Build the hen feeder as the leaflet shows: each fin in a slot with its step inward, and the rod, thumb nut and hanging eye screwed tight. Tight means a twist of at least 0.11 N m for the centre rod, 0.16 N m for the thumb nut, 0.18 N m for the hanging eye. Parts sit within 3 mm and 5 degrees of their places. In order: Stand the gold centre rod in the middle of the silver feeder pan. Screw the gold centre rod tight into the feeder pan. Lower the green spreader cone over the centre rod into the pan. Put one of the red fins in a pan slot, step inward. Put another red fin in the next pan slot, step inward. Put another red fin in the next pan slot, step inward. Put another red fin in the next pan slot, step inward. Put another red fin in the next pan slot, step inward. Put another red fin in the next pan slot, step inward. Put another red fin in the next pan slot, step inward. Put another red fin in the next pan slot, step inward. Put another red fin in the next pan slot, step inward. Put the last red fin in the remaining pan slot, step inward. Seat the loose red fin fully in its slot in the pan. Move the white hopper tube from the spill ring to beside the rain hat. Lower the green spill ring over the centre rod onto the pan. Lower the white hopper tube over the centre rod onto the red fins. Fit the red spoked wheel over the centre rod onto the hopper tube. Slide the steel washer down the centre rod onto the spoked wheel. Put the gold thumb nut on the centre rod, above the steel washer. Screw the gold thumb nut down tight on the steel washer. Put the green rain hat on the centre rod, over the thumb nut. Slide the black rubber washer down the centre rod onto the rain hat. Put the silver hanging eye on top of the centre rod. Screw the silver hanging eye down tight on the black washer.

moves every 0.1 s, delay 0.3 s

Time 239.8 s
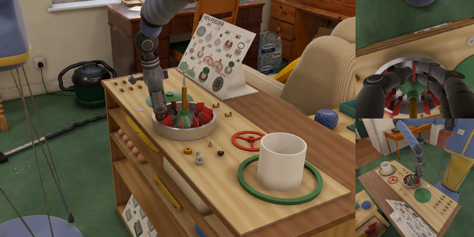C528 R482662572516598508487494599012t500482677i515517678m485517678e501532473

hold
hold
R499499501501500498500t500505500i500495500m500495500
R500498501502500496500
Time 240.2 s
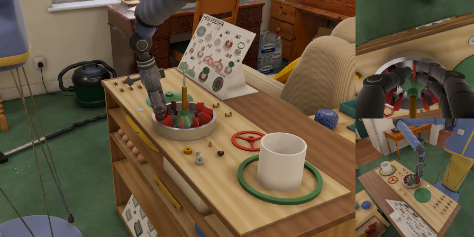C528 R482662572521597508486495599013t500482677i515517678m485517678e502532476

Rt500505500i500495500m500495500
Rt500505500i500495500m500495500
Rt500505500i500495500m500495500
Rt500501500i500499500m500499500
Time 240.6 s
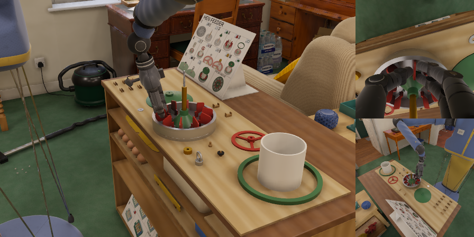C528 R482662572524597509486494599005t500486677i515513678m485513678e502533475

Rt500505497i500496498m500497498
Rt500509495i500493496m500493496
Rt500512494i500491496m500491496
hold
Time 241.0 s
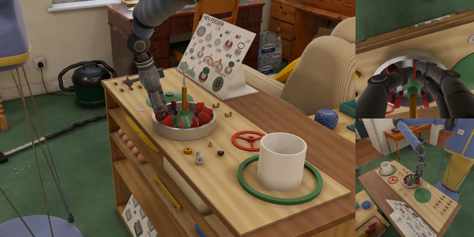C528 R482662572524597510486494599001t500487678i515511679m485511679e502533475

R500498500500500503500
R501497501499500507500e497494490
R501496501499500508500
R502496501498500508500
R501496500498500509500
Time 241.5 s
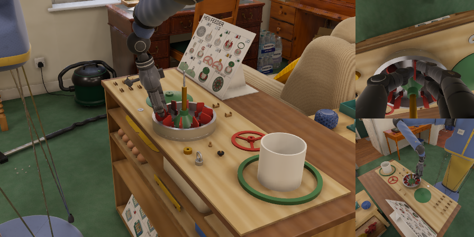C528 R482662572523597509486494599000t500489676i515510678m485510678e501533474

R502496501499500509500
R502496501499500508500
R501496501498500508500
R501496501498500509500
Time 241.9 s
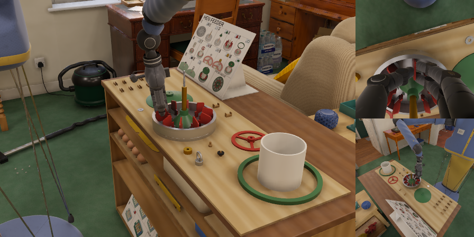C528 R483661572511599507487494599000t500489676i515510678m485510678e501530472

R501496501499500508500
R501497501499500505500
hold
hold
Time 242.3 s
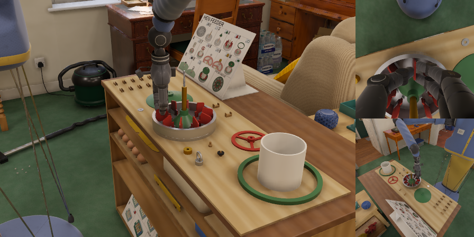C528 R484660572498600506488494599000t500489676i515510678m485510678e501529472

hold
R498500500
R497502500
R497503501501500499500
R498503501
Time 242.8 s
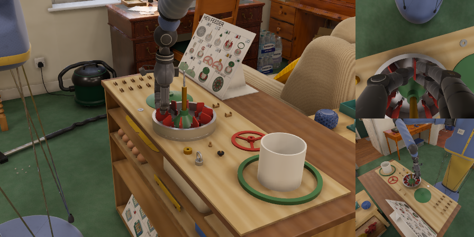C528 R484659572494600505488494599000t500489676i515510678m485510678e501529472

R498503500500500498500
R497503500500500497500e500502499
R497503500501500496500e499500499
R497503500501500496500e499501498
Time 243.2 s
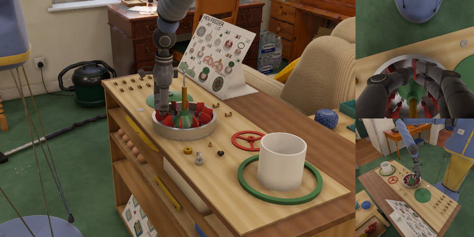C528 R484661572495600506488494599000t500489676i515510678m485510678e501530471

Re499502497
hold
hold
Rt500508497i500493498m500493498
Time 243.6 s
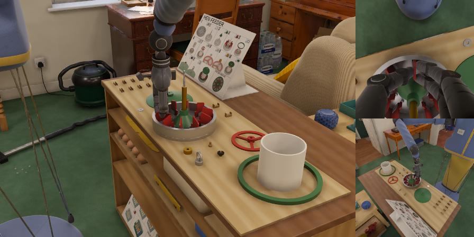C528 R483663572499600506488494599000t500489676i515510678m485510678e501530472

Rt500503499i500498499m500498499
Rt500499500i500501500m500501500
R499498501t500498500i500502500m500502500
R499490500t500497500i500503500m500503500
R499480499t500496500i500504500m500504500
R499473495t500496500i500504500m500504500
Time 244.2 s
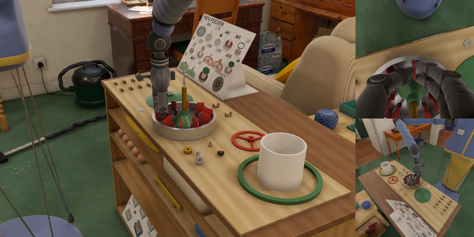C528 R483663572500600506487494599002t500487677i515511678m485512678e501530472

R499473489i500503500
R500479476499500500500t500498500i500502500
R503486465499499500500m500501500e482492463
R508492463499499500500e480494461
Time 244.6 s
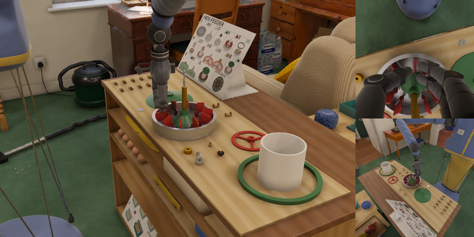C528 R483655571500600507487493599010t500483677i515515678m485516678e500527469

R515493468
R527493469498500500500
R538492468
R545491466498499500500e481496471
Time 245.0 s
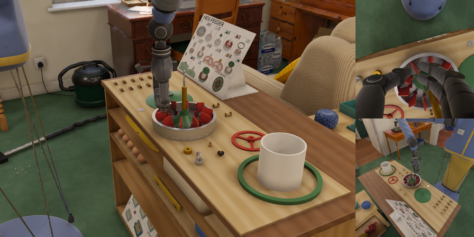C528 R486650557500600506486494599013t500482677i515517678m485517678e493523455

R548491465e483493476
R550491465
R550490465499499499500
R549491464498499499500
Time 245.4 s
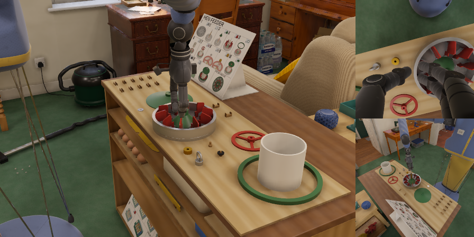C528 R500647545500600505486495599013t500482677i515517678m485517678e485521443

R550490464e493497492
R550490465498500499500e496495495
R550490465e498497498
R550490465498499499500e501497501
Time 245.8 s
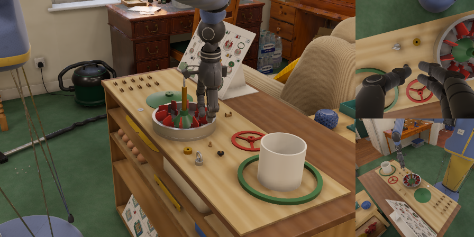C528 R523644527499600504484496599013t500482677i515517678m485517678e479520435

R549491464e503497504
R550490465498499499500
R549491465
R545492468
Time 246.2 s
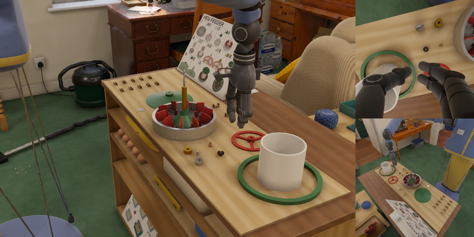C528 R545640512499600502484497599013t500482677i515517678m485517678e478518433

R537495473498500499500
R526500482e510500513
R515504490e508499511
R506503495e505500507
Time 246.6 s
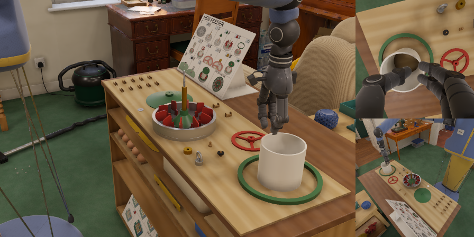C528 R565637497499600502483498599013t500482677i515517678m485517678e480517436

Re503502504
R498498501
hold
hold
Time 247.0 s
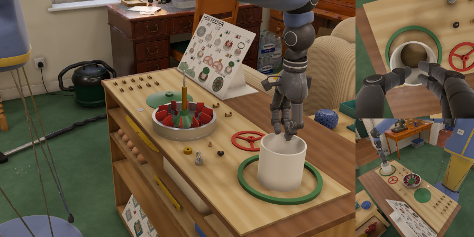C528 R571639492499600500483499599013t500482677i515517678m485517678e483516440

hold
hold
R498498501
hold
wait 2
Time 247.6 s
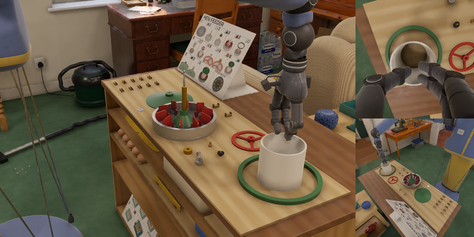C528 R571639492500600500483500599013t500482677i515517678m485517678e483516440

Rt500492500i500509500m500509500
Rt500483500i500517500m500517500
Rt500476500i500522500m500522500
Rt500474500i500525500m500525500
Rt500474500i500528500m500528500
Rt500473500i500529500m500529500
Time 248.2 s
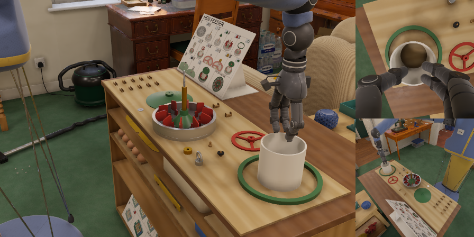C528 R571639493500600500483500599035t500470677i515528678m485528678e483516440

Rt500474499i500527499m500527499
Rt500473499i500522499m500525499
Rt500476499i500521500m500525499
Rt500484500m500517500
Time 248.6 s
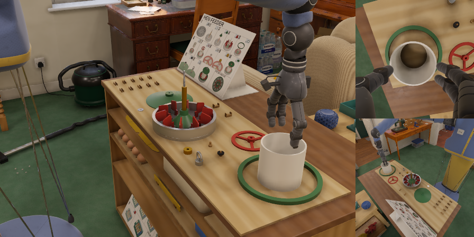C528 R571639493500600500483500599102t500437677i515561679m485562679e483516440

Rt500495501i500508500
Rt500497500i500505499
hold
R498503500t500504500i500496500m500495500e501509501
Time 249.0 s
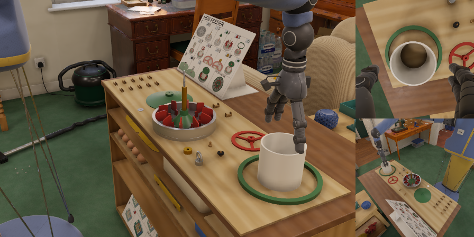C528 R571639493500600500483500599152t500409677i515586679m485590678e483516440

R498514499e502513502
R498524498t500505500i500495500m500496500e505514506
R499525499t500504500i500496500m500496500
R498521500m500496500
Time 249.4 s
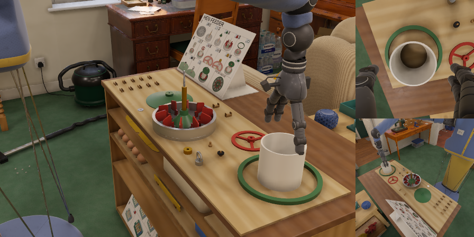C528 R571641492500600500483500599152t500411677i515586678m485587679e483517440

R498511500t500503500m500496500
Rt500499500m500501500
Rt500503501i500496501m500498501
Rt500500499i500501500m500501500
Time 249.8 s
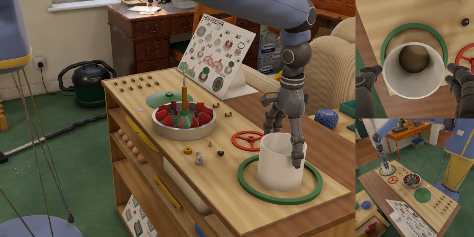C528 R571651492499600500483500599143t500416677i515581678m485582679e484522441

Rt500505501i500497501m500496501
Rt500500499i500500499m500501499
Rt500504499i500497499m500497499
R498498500500499500500t500503499i500498499
Rt500504500i500496500m500496500
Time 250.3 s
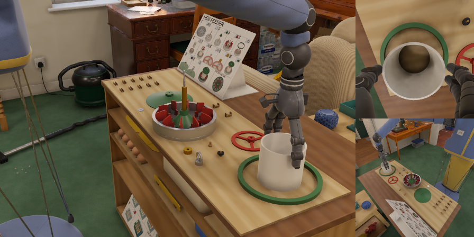C528 R571651492500600500483500599139t500419678i515579679m485580679e484522441

Rt500503500i500495500m500496500
Rt500503500i500495500m500495500
Ri500495500m500496500
Rt500502500i500495500m500496500
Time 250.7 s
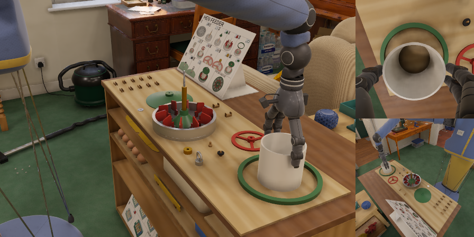C528 R571651492500600500482500598131t500422677i515575678m485577678e484522441

Rt500503500i500495500m500495500
Rt500501500i500495500
Rt500498500i500500501m500495500
Ri500501500m500495500
Rm500499500
Rt500508501i500495500m500496501
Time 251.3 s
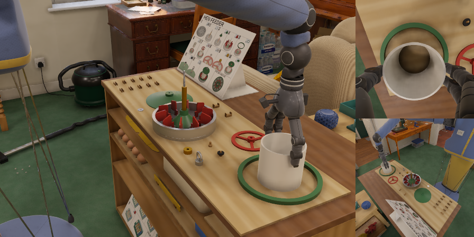C528 R571651492500600500482500598122t500425677i515569678m485569678e484522441

Rt500515501i500490501m500492501
R498491501t500520501i500486501m500486501
R497482504i500486501
R493476516t500518501i500484501m500484501
R487475531
R482478546e509492514
R477482556e511492517
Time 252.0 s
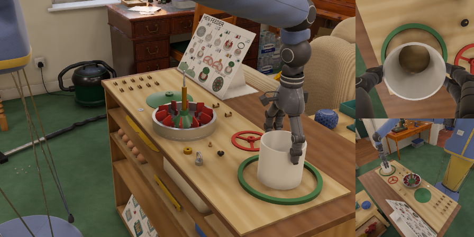C528 R571648492500600500482500598118t500428677i515568678m485568678e483521440

R475485560e514494522
R475486561e515495524
R475487561e516495527
R475486561e516494529
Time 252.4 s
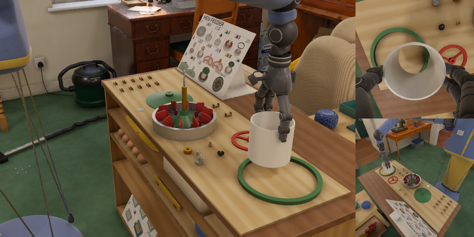C528 R564640510500600500482500598117t500428677i515568678m485567678e486517444

R474486561e516496530
R474486561e517497534
R475488561e517492538
R475490561e516483542
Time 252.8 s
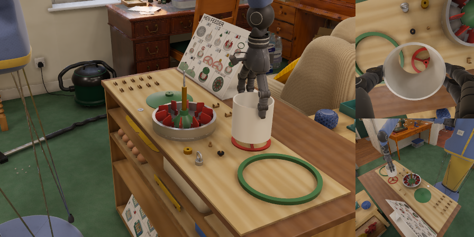C528 R556636532500600500482500598117t500428677i515568678m485567678e492514454

R474492562e516485547
R474493562e515492546
R474496562e514498546
R474497562e513502548
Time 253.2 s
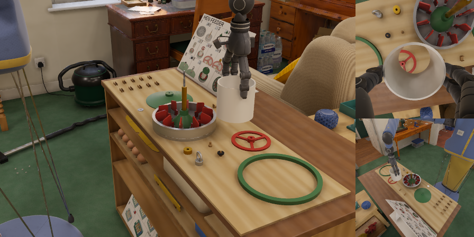C528 R545631561500600500482500598117t500428677i515568678m485567678e499509470

R475498562e512505551
R475500561e510505551
R474503561e508505553
R474505562e506507556
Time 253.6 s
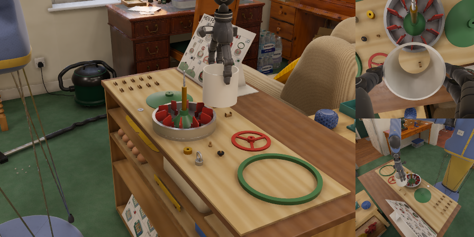C528 R535630587500600499482501598117t500428677i515568678m485567678e505507491

R475507561e504509556
R475510560e502512556
R474511561e500515557
R475511560e497515557
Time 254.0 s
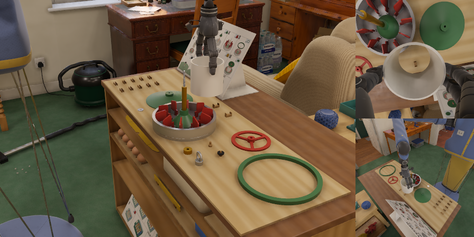C528 R525631614500600499482501598117t500428677i515568678m485567678e509508514

R475511560e494514558
R475511560e491515559
R474511561m500487500e488516560
R474512560e485516559
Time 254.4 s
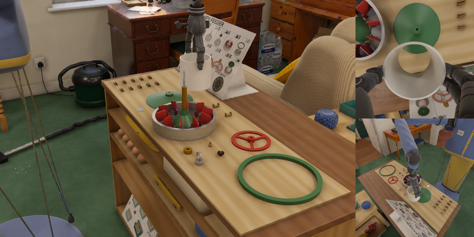C528 R515637639500600499482501598117t500428677i515568678m485567678e509512539

R477511555e484515553
R480512547e484515546
R486513532
R492514518
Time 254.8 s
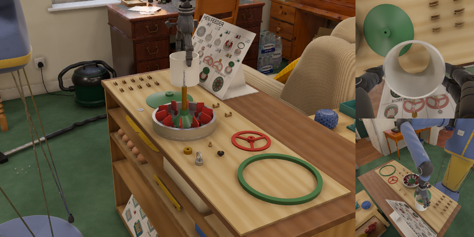C528 R506642662499600499482501598117t500428677i515568678m485566678e504518565

R497511507
R498507502
hold
hold
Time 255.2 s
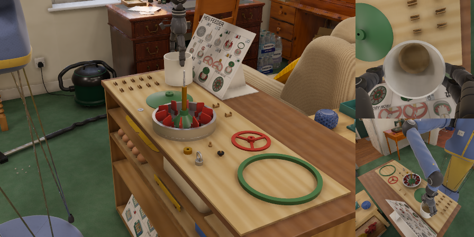C528 R500648680500600499482501598117t500428677i515568678m485566678e499523579

R499498501
hold
hold
R498499500
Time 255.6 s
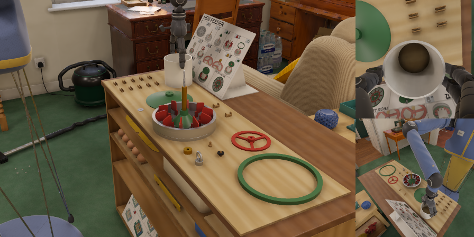C528 R500650680500600500482500598117t500427677i515568678m485566678e498525580

Ri500486501m500488501
R498500500t500508501i500493501m500494501
R498501500t500499500i500500501m500501500
R497501500t500498500i500502500m500501500
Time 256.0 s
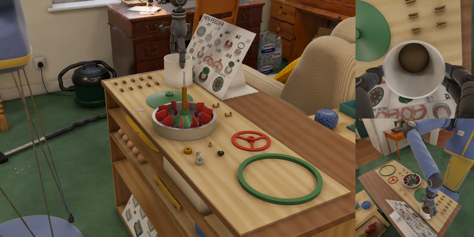C528 R500650680500600500482500598117t500427677i515568678m485566678e498525580

R497501500t500497500i500503500m500503500
R498494500t500497500i500504500m500504500
R499483501t500494500i500508500m500510500
R499474501t500493500i500509500m500511500
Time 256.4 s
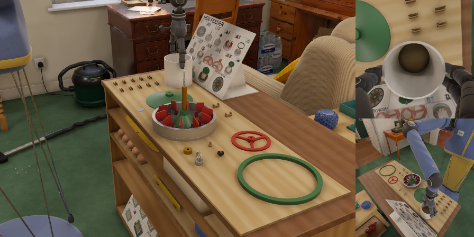C528 R499651680500600500482500598121t500425676i515569678m485568678e498525580

R498471500t500496501e497474503
R499478499m500504500e495471506
R499488500t500501500
Ri500501500
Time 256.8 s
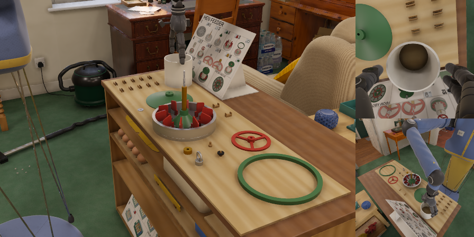C528 R499644680500600500482500598138t500418676i515578678m485578678e499522579

hold
hold
hold
hold
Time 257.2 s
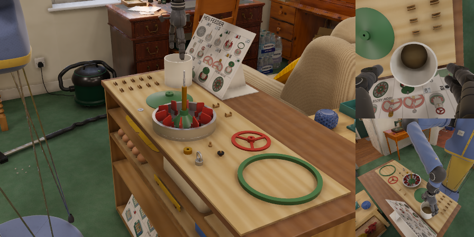C528 R499640680500600500482500598140t500418677i515580678m485581678e498514579

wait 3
Rt500498500i500502500m500502500
Rt500494501i500505500m500505500
Rt500495501i500508500m500508500
Rt500494500i500507500m500507500
Rt500495500
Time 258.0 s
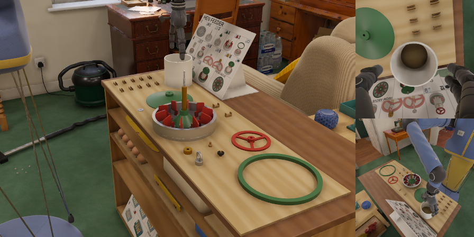C528 R499640680500600500482500598141t500418676i515581678m485581678e498514579

hold
hold
hold
R501497490500499500500t500505500i500495500m500495500
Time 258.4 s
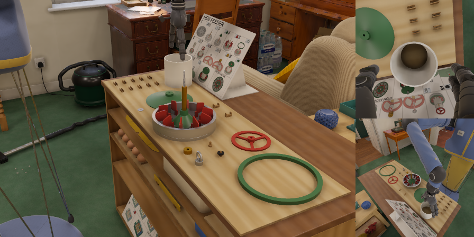C528 R499640680500600500482500598152t500409677i515590678m485590678e498514579

R504495479500497500500t500512500i500488500m500488500
R509492464500495500500i500489500m500489500
R512490453500492500500t500509499i500490499m500489499e514489457
R514488444500491500500t500507499i500489499m500489499e514484449
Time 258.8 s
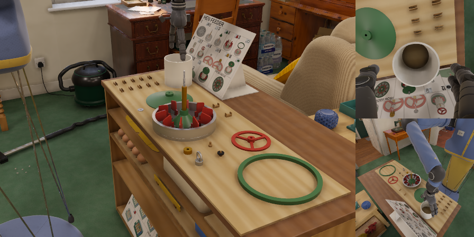C528 R500639677500600500481500598152t500411678i515587679m485587679e498513578

R514488440500490500500t500506500i500489500m500489500e512484447
R515488439499490500500t500506500i500488500m500488500e510485445
R515488439499490500500t500507500i500487500m500487500e508488444
R516487439499490500500t500508499i500488500m500488500e506490442
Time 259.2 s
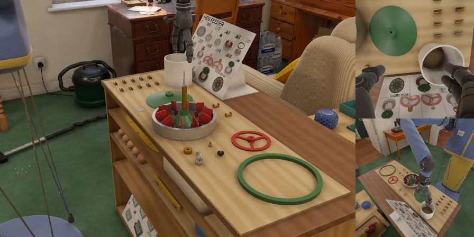C528 R505635657500600501470499595124t500424677i515571678m485571678e504508560

R515488439499491501500t500508499i500488500m500488500e503490443
R516488440499491501500t500508500i500488499m500488498e500489444
R515487440499490500500t500509500i500488494m500488494e497489444
R515487440499490500500t500510500i500488488m500488488e495491444
